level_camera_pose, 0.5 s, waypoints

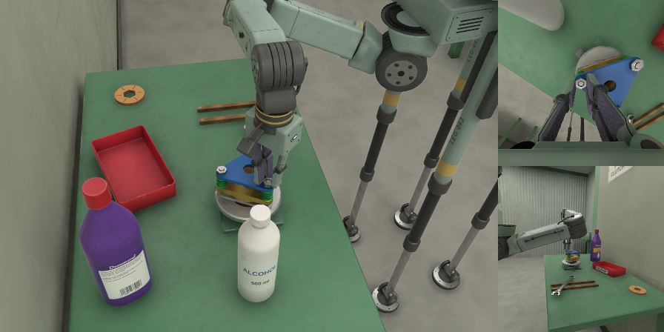R 52 672 604, 1 100 0, -78 0 62, 17. Base. Camera 816, 1 73 68, 100 -2 0
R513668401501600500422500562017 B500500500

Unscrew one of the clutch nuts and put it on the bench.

R512667402500600501401500516013
